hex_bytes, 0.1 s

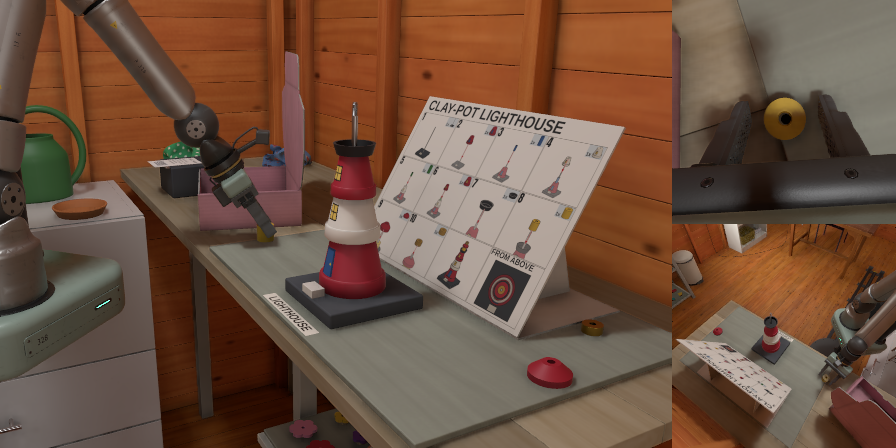R -128 354 1159, 51 85 13, 25 0 -97, 54. Base. Camera 392, 0 29 96, 100 -1 0

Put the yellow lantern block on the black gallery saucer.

803800805800800800DFA800800800
